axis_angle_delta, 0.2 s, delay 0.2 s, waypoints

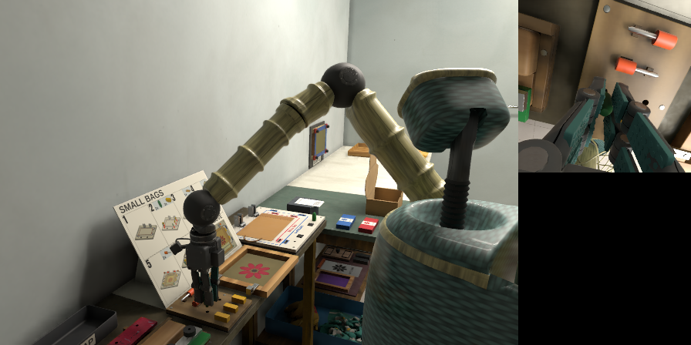R 532 231 44, 0 -1 -100, 31 -95 0, 11. Camera -182 784 595, 67 -70 -25, -72 -69 -1

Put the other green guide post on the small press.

position: 0.3 -1.5 3.5; rotation: -0.35 -0.12 -0.93 0.6; gripper: 0.0
